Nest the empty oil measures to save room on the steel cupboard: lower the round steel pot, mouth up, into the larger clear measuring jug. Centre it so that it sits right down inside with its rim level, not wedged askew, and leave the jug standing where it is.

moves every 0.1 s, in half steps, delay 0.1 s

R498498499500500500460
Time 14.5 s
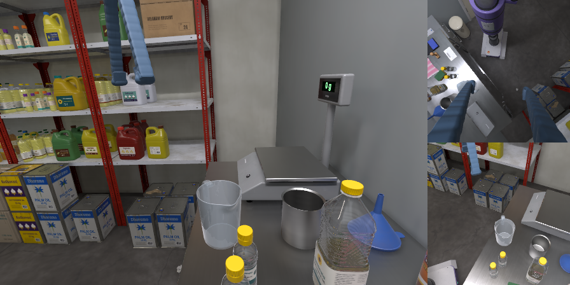C518 R438506399500600500434500575190e379390309

R515504493500500500460
R540514485500500500460
R567526476500500500460
R586534471500500500460
R596538466501500498460
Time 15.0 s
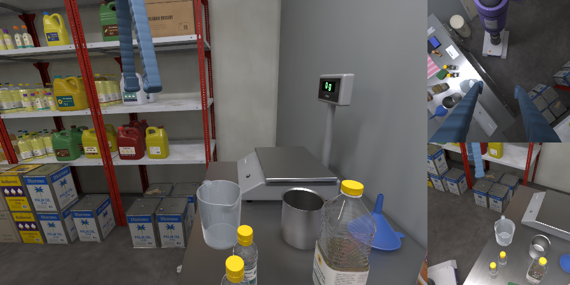C518 R449511396499600500434499575115e383391310

R599538465499500497460
R597538464499500497460
R596540466500500496460
R599540465500500496460
R597538464500500496466
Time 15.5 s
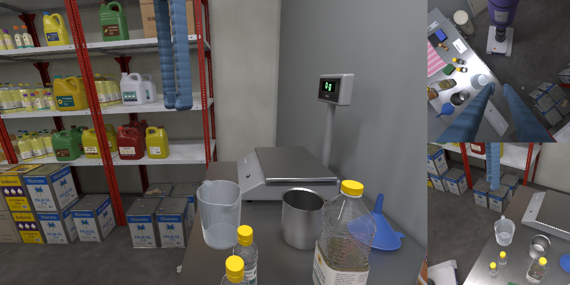C518 R476522387498600500434498575020e399397313

R597538464
R597538464
R596538466
R598540467
R599540465
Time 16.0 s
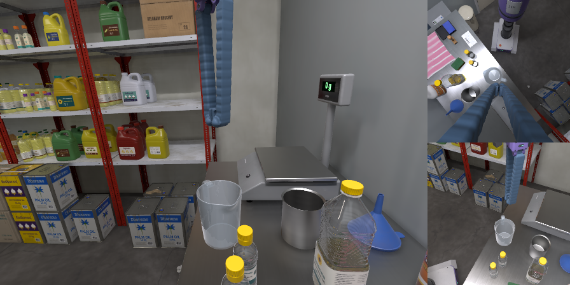C518 R502533378498600500434498575000e416407315

R597538464
R596540466
R594542465
R594546467
R591550468
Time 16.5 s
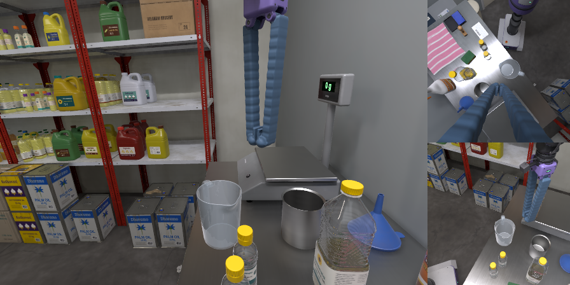C518 R526544369498600500434498575000e436421315

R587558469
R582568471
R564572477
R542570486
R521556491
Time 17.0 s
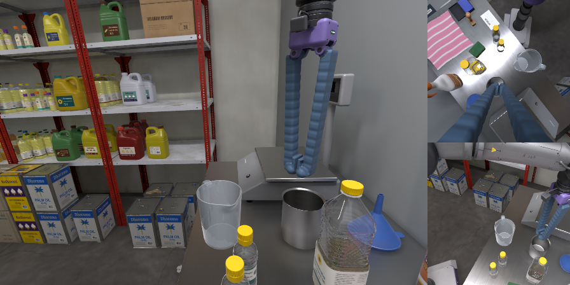C518 R550563362498600500434498575000e454440315

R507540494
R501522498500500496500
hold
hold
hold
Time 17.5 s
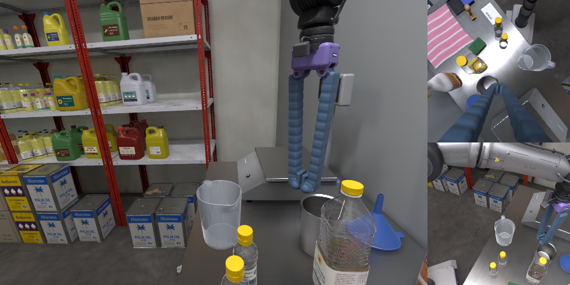C518 R552572361500600500434500575000e457443316

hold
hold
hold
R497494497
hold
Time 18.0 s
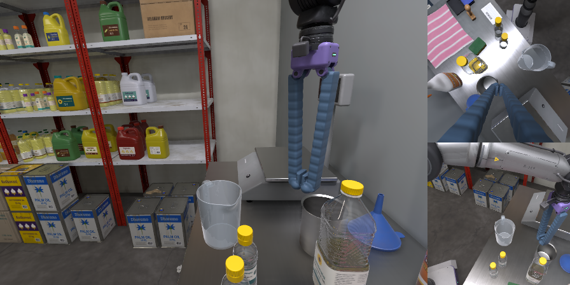C518 R552572361500600500434500575000e456442316

hold
hold
R509498486
R523498474
R535500464
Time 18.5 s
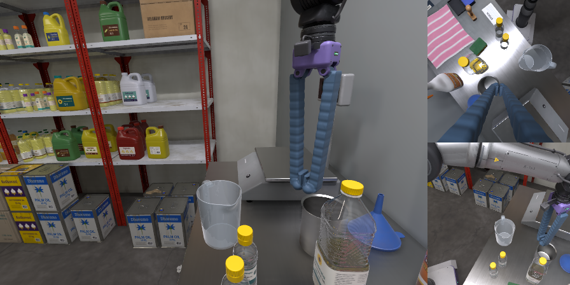C518 R553571360500600500434500575000e457442315

R538502461
R531500469
R519498479
R507496492
hold
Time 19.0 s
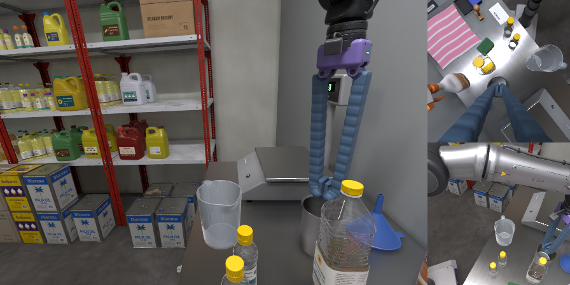C518 R561572352500600500434500575000e463448311

hold
hold
R500518500
R502542501
R500560500
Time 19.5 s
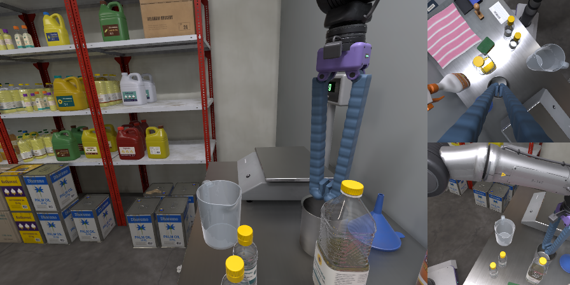C518 R562575352500600500434500575000e463449311

R498564499
R496566499
R500564500
R500554500
R498538499501500498540
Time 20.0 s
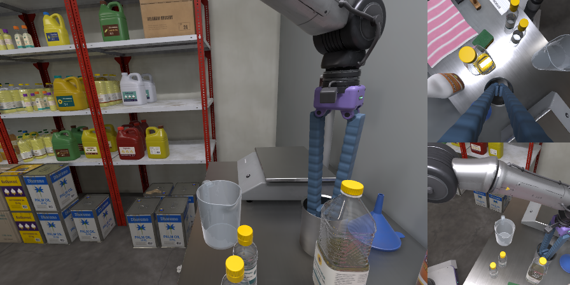C518 R562594352499600500434500575000e466455313

R499518497501500498540
R499504497500500500538
hold
R500498500
R496498499
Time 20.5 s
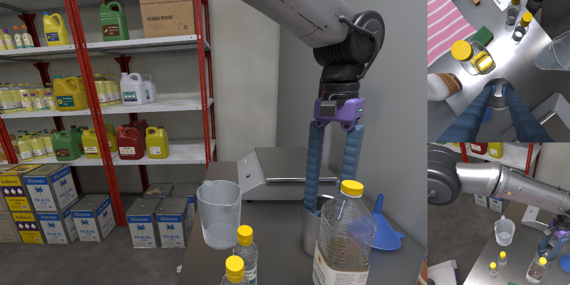C518 R562598352499600500434500575024e467457313

hold
hold
hold
hold
hold
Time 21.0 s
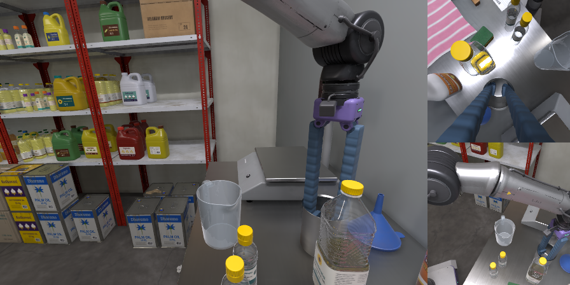C518 R562598352500600500434500575025e467457313

hold
hold
R498482499
R498462499
R498432499501500498500
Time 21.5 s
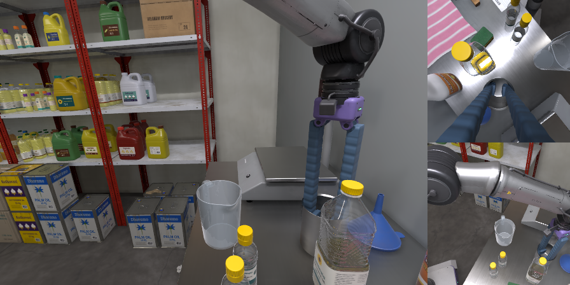C518 R562596352499600500434500575025e467457313

R498412499
R498398499
R496392499
R487390501
R475392503
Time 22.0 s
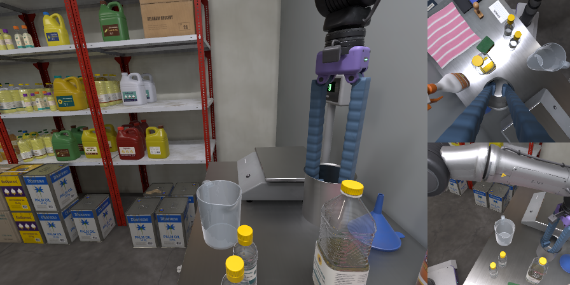C518 R561572352500600500434500575025e463449311

R454402508
R436416512
R415436515
R404458517
R395478518
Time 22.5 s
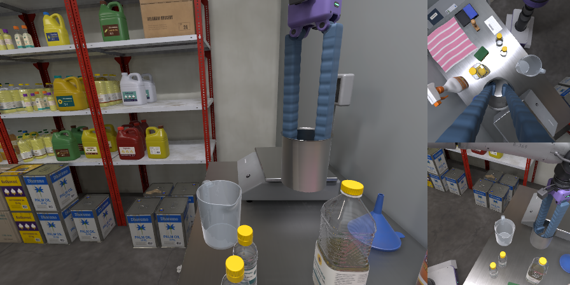C518 R545551355501600500434501575025e449431310

R392488519
R393492517
R395496518
R394500520
R397504519
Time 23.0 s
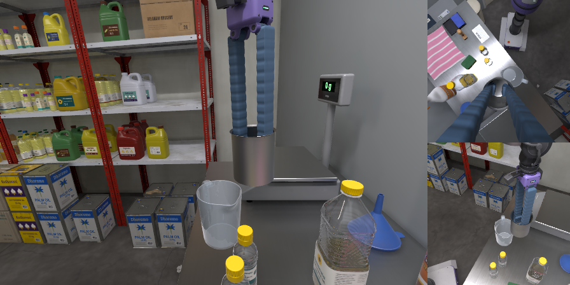C518 R517551361502600500434501575025e428412309

R413510514
R433514509
R459516506
R479516505
R491508501
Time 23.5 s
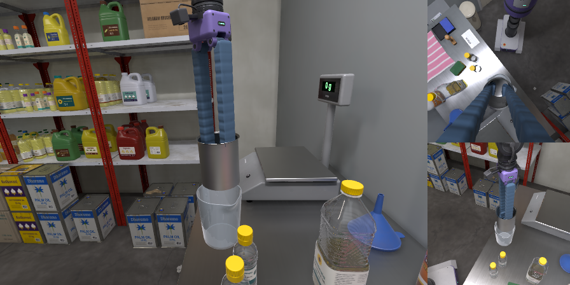C518 R499555364501600500434501575025e416404309

hold
hold
hold
hold
hold
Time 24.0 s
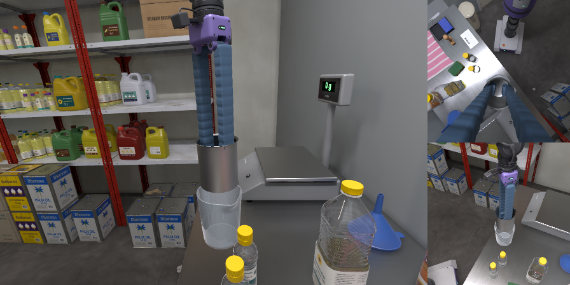C518 R499556364500600500434500575025e417405310

hold
hold
hold
hold
hold
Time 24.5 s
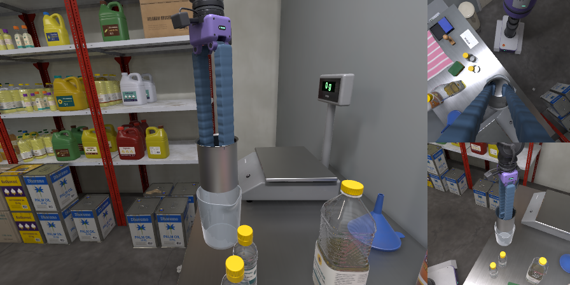C518 R499556364500600500434500575025e417405310

hold
hold
hold
hold
hold
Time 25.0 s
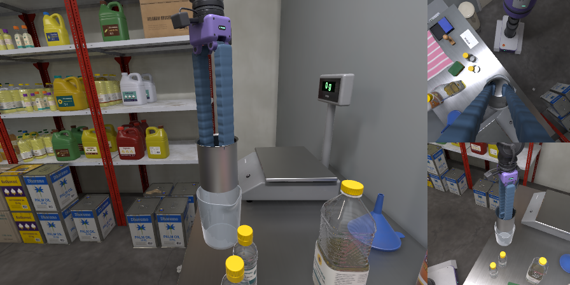C518 R499556364500600500434500575025e417405310

hold
hold
hold
hold
hold
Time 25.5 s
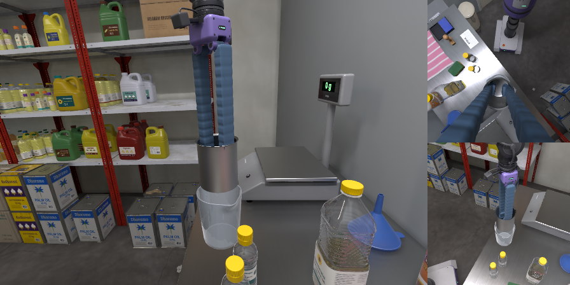C518 R499556364500600500434500575025e417405310

hold
hold
hold
hold
hold
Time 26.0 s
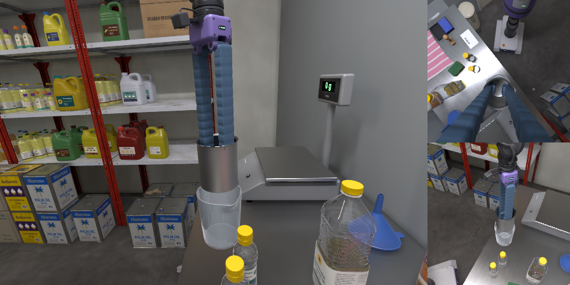C518 R499556364500600500434500575025e417405310

hold
hold
hold
hold
hold
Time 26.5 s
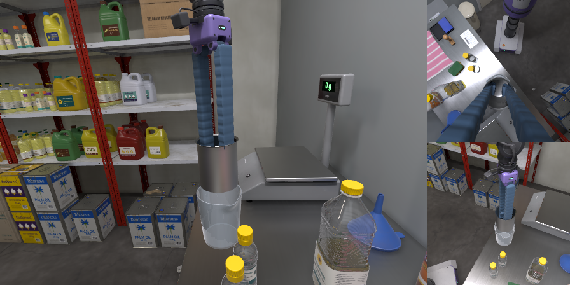C518 R499556364500600500434500575025e417405310

hold
hold
hold
hold
hold
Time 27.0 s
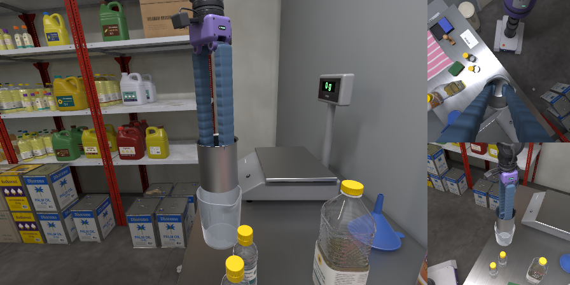C518 R499556364500600500434500575025e417405310

hold
hold
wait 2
R496516499
R496538500
R497558501
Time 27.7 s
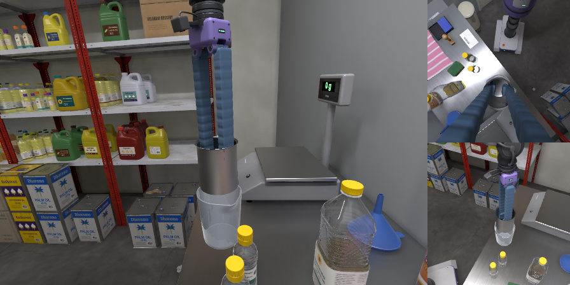C518 R498559364500600500434500575025e417405310

R498570499
R499576497
R499576497
R498564499
R496552499
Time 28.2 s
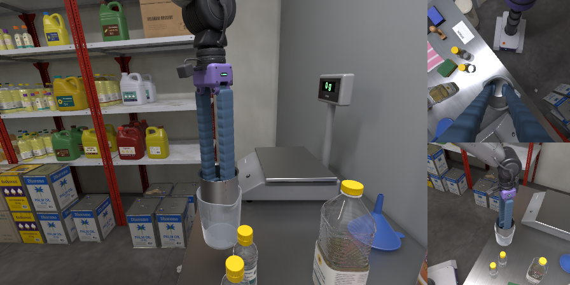C518 R498580364500600500434500575025e424411315

R498538499
R499528497
R499518497
R498510499
R498504499
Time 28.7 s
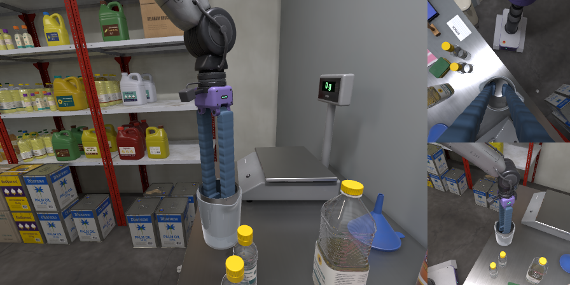C518 R498589364500600500434500575025e428415317

hold
hold
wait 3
R498504499500500500490
R498504499500500500490
R498504499500500500490
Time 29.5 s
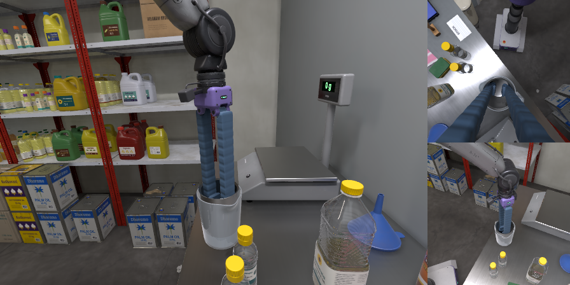C518 R498589364500600500434500575016e428415318

R499498497500500500485
hold
hold
hold
hold
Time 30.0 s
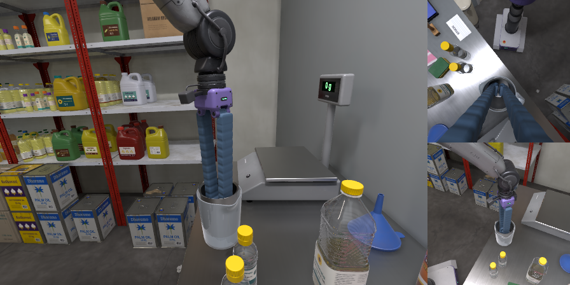C518 R498590364500600500434500575002e428416318

R498482499
R498454499
R498422499
R498398499
R498388499
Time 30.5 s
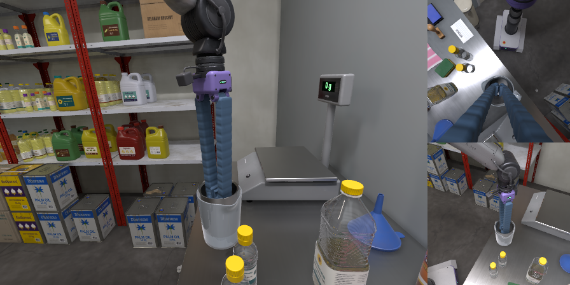C518 R498579364501600500434501575000e425412315

R498386499
R499386497
R499386497
R498388499499500502540
R500392500499500502540
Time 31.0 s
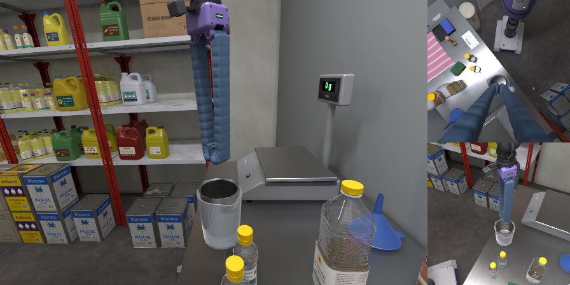C518 R498548364501600500434500575000e414403308

R498418499499500502540
R498460499499500502540
R500492500499500502540
R501500498499500502540
R499498497500500500540
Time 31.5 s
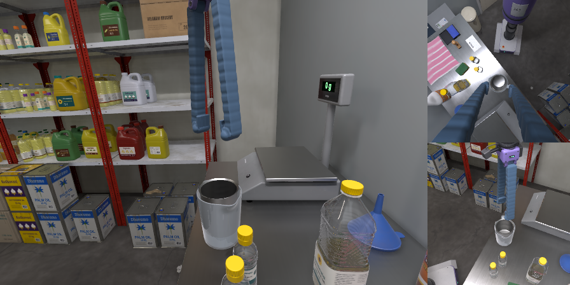C518 R498535364500600500434500575087e411400306

R498496499500500500540
R498496499500500500540
R500500500500500500540
R498498499500500500538
hold
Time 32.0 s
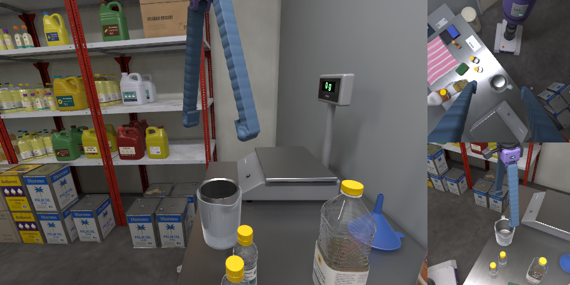C518 R498535364500600500434500575183e411401306

hold
hold
hold
hold
hold
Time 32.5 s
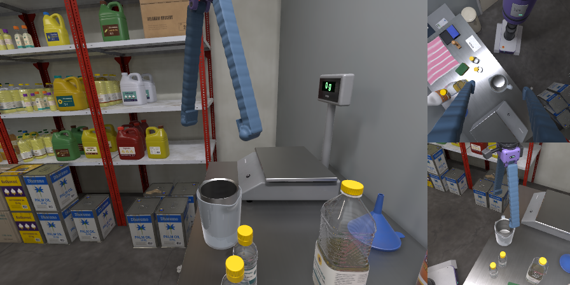C518 R498535364500600500434500575190e411401306

hold
hold
hold
hold
hold
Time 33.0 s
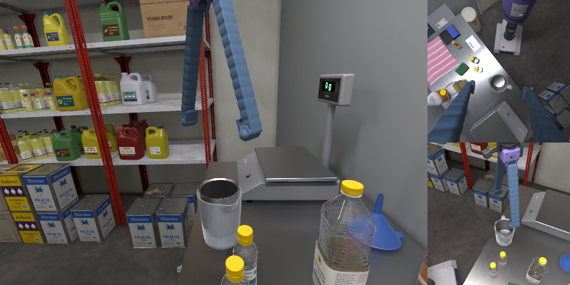C518 R498535364500600500434500575190e411401306

done
